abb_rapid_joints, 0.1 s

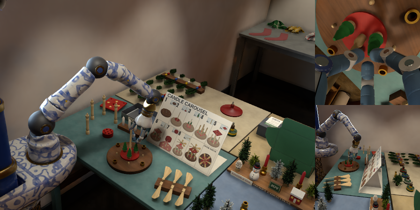R joints 17 44 -13 86 8 68 35, 470 -200 856, -27 12 -96, 35 -91 -21, 9, tips 0 -13 146, 11 6 147, -10 6 147. Torso joints 492. Base. Camera -660 -1124 1937, 70 50 -51, 62 -78 9
MoveAbsJ [16.9,43.7,-13.1,86.4,8.4,68.0,35.3], vmax, fine, tool0;
g_MoveTo 9.3;
Set_thumb [0.0,-13.5,146.3];
Set_index [10.8,6.0,147.0];
Set_middle [-10.3,6.2,147.0];
Set_torso [492.5];
Set_base [0.0,0.0,0.0];

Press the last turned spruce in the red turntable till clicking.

g_MoveTo 0.0;
Set_thumb [0.0,-9.5,146.3];
Set_index [5.8,3.0,146.0];
Set_middle [-5.3,3.2,146.0];
